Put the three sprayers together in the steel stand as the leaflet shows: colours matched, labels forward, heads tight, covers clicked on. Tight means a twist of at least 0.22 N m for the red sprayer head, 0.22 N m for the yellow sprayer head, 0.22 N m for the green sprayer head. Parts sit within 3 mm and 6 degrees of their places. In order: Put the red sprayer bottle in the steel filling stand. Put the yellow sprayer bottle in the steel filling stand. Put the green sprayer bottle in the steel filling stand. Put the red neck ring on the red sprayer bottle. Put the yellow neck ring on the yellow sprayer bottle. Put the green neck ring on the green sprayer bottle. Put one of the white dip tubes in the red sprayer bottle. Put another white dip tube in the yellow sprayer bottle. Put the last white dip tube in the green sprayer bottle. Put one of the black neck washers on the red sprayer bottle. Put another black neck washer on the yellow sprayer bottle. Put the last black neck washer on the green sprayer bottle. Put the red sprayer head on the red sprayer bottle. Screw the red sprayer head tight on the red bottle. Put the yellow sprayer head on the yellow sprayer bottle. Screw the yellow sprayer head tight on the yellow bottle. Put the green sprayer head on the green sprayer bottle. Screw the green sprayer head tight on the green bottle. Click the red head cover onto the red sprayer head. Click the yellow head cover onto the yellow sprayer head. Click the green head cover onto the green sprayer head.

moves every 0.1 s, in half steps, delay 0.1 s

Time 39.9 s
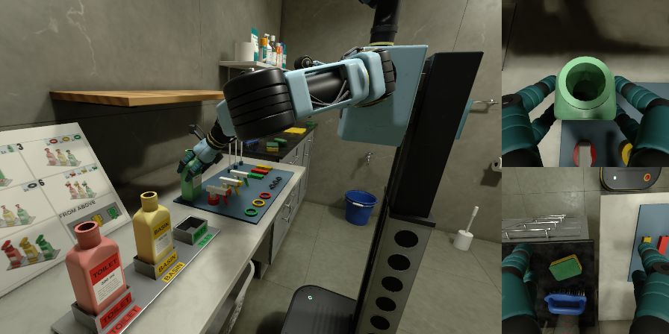C520 R561531539500600500456500410112t519434631i519566631m481566631r481434631e635493548 L455568426441577526540500591054t519534631i519465631m481465631r481535631e504508339

Lt500498500m500504500
Lt500494499i500510499m500510499r500491499
Lt500490498i500515497m500516497r500485497
L502496499t500489498i500516497m500516497r500485497
L503474498r500485497
L506444495
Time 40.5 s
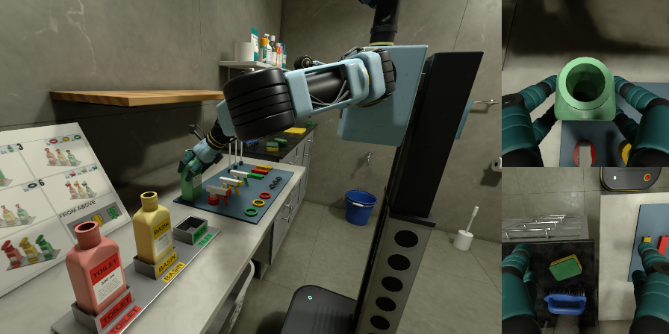C520 R561531539500600500456500410112t519434631i519566631m481566631r481434631e635493548 L455568426441577526540500591050t519533631i519467631m481467631r481533631e504508339

L511412487
L514394475
L520408443
L523434409
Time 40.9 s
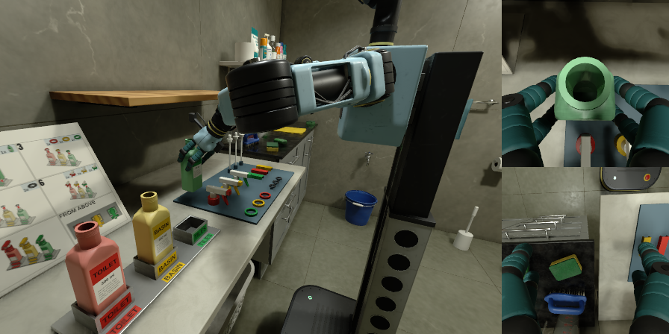C520 R561531539500600500456500410112t519434631i519566631m481566631r481434631e635493548 L456556425441576526540500591050t519533631i519467631m481467631r481533631e505504336

L525468382
L525490368
L527508364
L527518364
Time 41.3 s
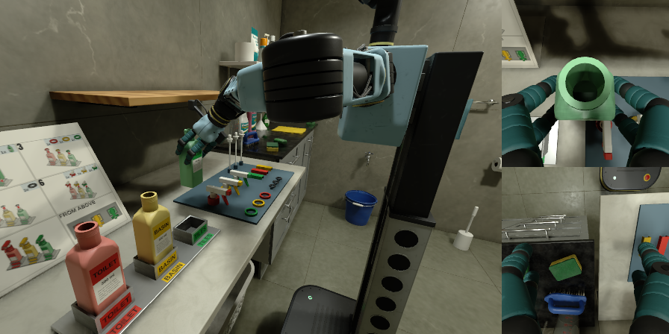C520 R561531539500600500456500410112t519434631i519566631m481566631r481434631e635493548 L459548409441576526541500591050t519532631i519467631m481467631r481533631e518498323

L527526364e630466440
L526530369e625466453
L522526385e608472468
L519522407
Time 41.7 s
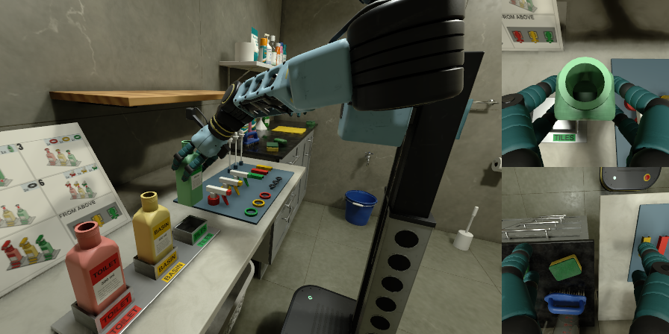C520 R561531538500600500456500410112t519434631i519566631m481566631r481434631e635493548 L463552387441576526541500591050t519532631i519467631m481467631r481533631e539493312

L511514440
hold
L505502489
L503500498
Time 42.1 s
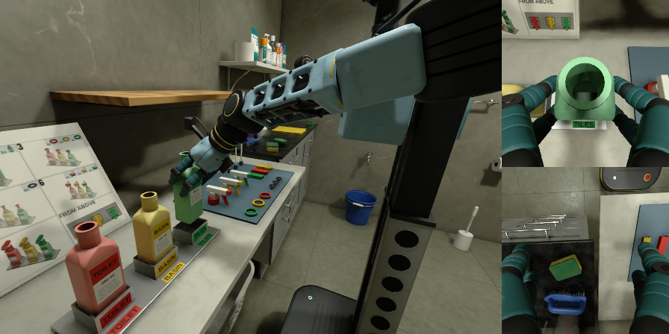C520 R561531538500600500456500410112t519434631i519566631m481566631r481434631e635492548 L465555375441576526541500591050t519532631i519467631m481467631r481533631e549489309

hold
hold
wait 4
L504514502
L504530502
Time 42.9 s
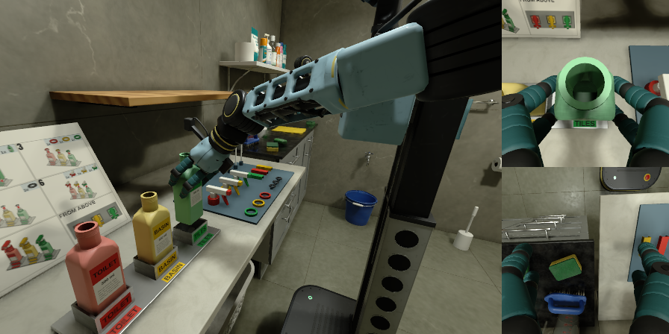C520 R561531538500600500456500410112t519434631i519566631m481566631r481434631e635492548 L466555375441577526540500591050t519532631i519467631m481467631r481533631e550489309

L504544502
L504550499
L503552498
L503548500
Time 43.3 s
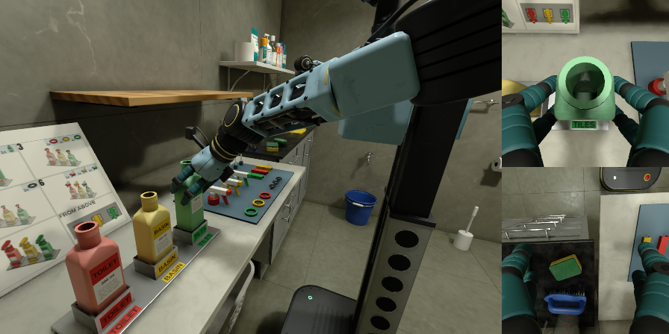C520 R561531538500600500456500410112t519434631i519566631m481566631r481434631e635492548 L466561375441577526540500592050t519532631i519467631m481467631r481533631e547490310

L503534500
L503518500
hold
hold
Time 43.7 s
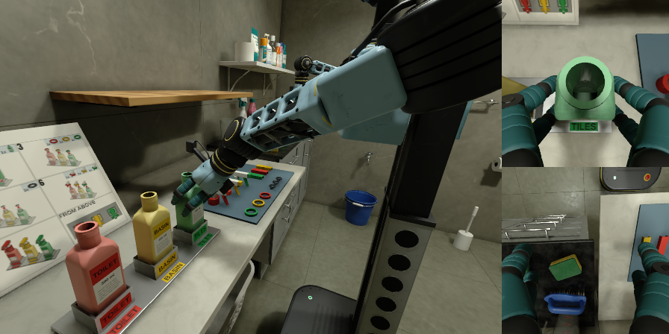C520 R561531538500600500456500410112t519434631i519566631m481566631r481434631e635492548 L466568375441577526540500591050t519532631i519467631m481467631r481532631e544492310

hold
Lt500492499i500514497
Lt500497501i500508500m500508500r500493500
Lt500509503i500493503m500493503r500508503
Lt500525502i500481503m500481503r500519503
Lt500530500i500469500m500469500r500531500
Lt500522498i500473498m500474498r500527498
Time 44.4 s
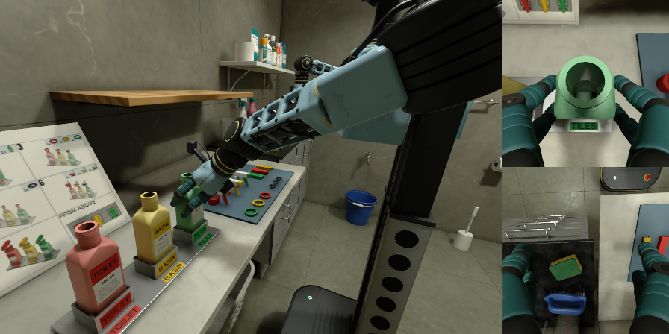C520 R561531538500600500456500410112t519434631i519566631m481566631r481434631e635492548 L466568375441577526540500591065t519542634i519461633m481461633r481539633e544492310

Lt500512498m500482497
hold
Lt500503499
L503494498t500495499i500505499m500505499r500496499
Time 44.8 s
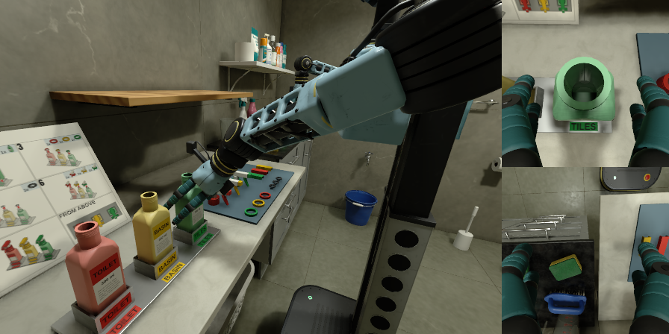C520 R561531538500600500456500410112t519434631i519566631m481566631r481434631e635492548 L466568375441577526540500591112t519565632i519435632m481435632r481564632e544492310

L508472497t500488499i500511499m500512499r500489499
L511444495
L507410492t500488500i500511500m500511500r500489500
L499388498499500498500t500487498i500511500m500512500r500488500e536482496
